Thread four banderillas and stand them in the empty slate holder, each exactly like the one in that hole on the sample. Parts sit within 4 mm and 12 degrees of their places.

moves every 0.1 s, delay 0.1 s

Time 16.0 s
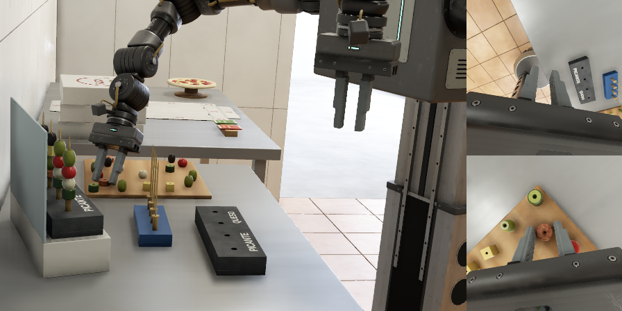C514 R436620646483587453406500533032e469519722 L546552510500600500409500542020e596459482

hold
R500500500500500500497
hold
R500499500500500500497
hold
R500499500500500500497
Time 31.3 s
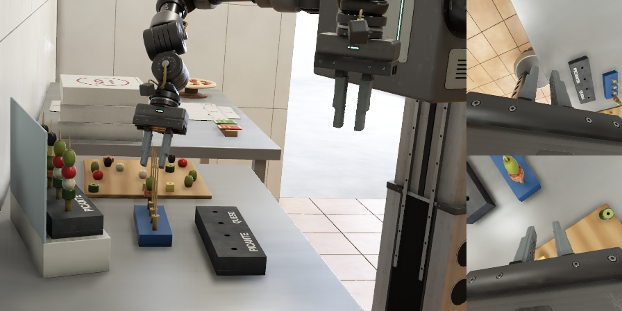C514 R464605631491587451402500518028e466514718 L545552510500600500409500542020e596460482

R493514528500493500500
R496510517
R498505508
hold
hold
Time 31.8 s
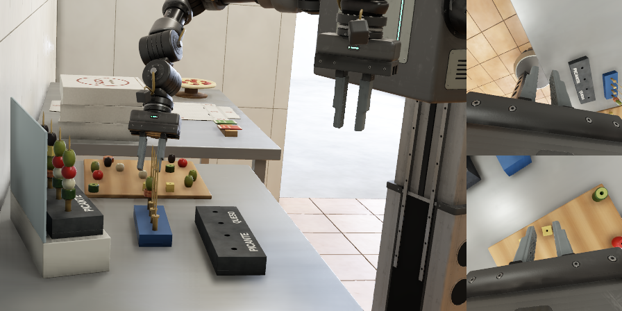C514 R461610642495587450401500510028e472515728 L545552510500600500409500542020e596460482

hold
R500504498
R499510497
R499517498
R499521500500500500497
R500520500
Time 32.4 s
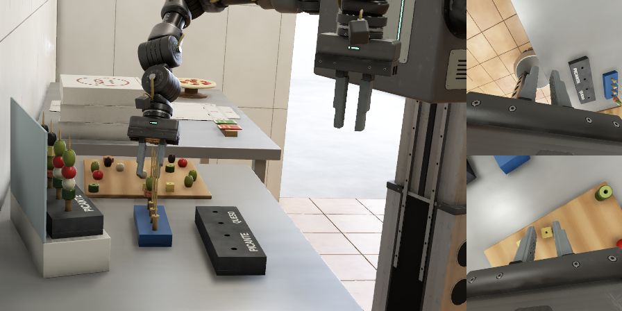C514 R461614641495587450401500511028e471516726 L546552510500600500409500542020e596460482

R500516500500500500497
R501509500
hold
hold
R500500500500500500497
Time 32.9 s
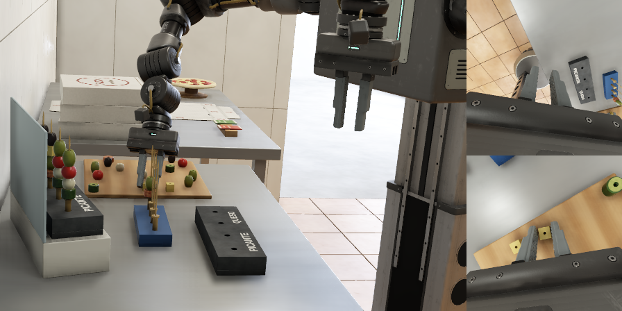C514 R461619641495587451401500510023e471520724 L546552510500600500409500542020e596460482

hold
R500500500500500500497
hold
R501500500500500500497
hold
